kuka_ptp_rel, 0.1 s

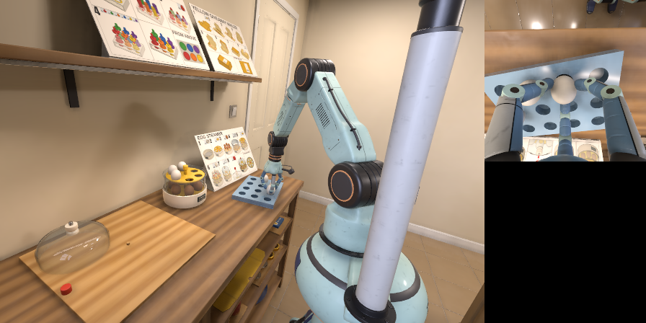R joints 43 36 108 5 32 -106, 347 -335 56, 1 -1 -100, 52 85 0, 36, tips 0 -29 146, 21 13 146, -21 12 146. Torso joints 317. Base. Camera 21 619 540, 43 -83 -34, -87 -49 8

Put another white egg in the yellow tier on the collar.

PTP_REL {A1 -0.27, A2 -1.78, A3 -0.03, A4 -0.28, A5 1.79, A6 0.83}
GRIP(21.2)
